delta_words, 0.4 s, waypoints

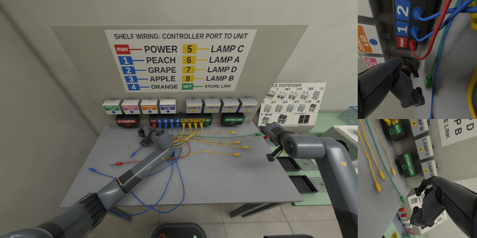R 453 480 363, 52 81 28, -25 -18 95, 16, tips 17 24 108, 26 68 109, 6 44 75, -13 40 67. L -222 583 425, -71 71 -5, 22 15 -96, 15, tips 18 -24 108, 26 -68 109, 6 -44 75, -13 -41 66. Base. Camera 620, 0 70 71, 100 0 0

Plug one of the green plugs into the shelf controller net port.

R right 0 open 1t500500500m500500499r500500499 L down 32 tipnear 2 cw 3 tipleft 4 open 1t500500500i500500500m500500500r500500500 B500500500
